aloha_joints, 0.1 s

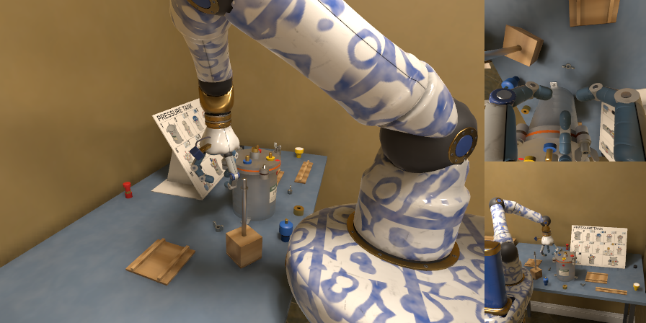R joints -39 54 -76 121 61 58 -31, 428 -135 143, 0 -7 -100, 78 -62 4, 39, tips 0 -29 133, 23 13 132, -23 13 132. Torso joints 582. Base. Camera 179 435 453, 30 -87 -38, -95 -33 0
[-0.681, 0.949, -1.324, 2.105, 1.072, 1.018, -0.543, 0.27, 0.000, -0.029, 0.133, 0.023, 0.013, 0.132, -0.023, 0.013, 0.132, 0.582, 0.000, 0.000, 0.000]

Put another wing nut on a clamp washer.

[-0.617, 1.023, -1.167, 2.120, 1.228, 0.914, -0.654, 0.28, 0.000, -0.028, 0.132, 0.024, 0.014, 0.133, -0.023, 0.014, 0.133, 0.582, 0.000, 0.000, 0.000]
